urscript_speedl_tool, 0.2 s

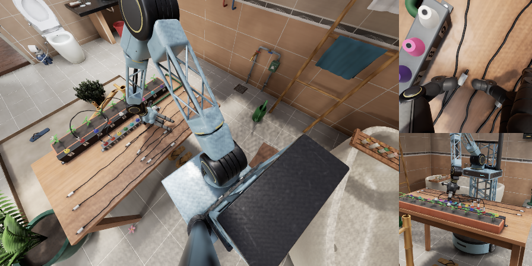R -315 817 546, 14 97 20, 96 -9 -26, 27, tips 0 -28 157, 30 122 160, 0 23 158, -30 120 161. Base. Camera 830, 0 87 49, 100 0 0

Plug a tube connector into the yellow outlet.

speedl(in_tool([0.006, -0.020, 0.021, 0.00, 0.00, 0.00]), a=5)
rq_move(201)
set_thumb([0.000, 0.000, 0.000])
set_index([0.000, 0.017, -0.011])
set_middle([0.000, 0.000, 0.000])
set_ring([0.000, -0.010, 0.005])
set_base([0.000, 0.000, 0.00])
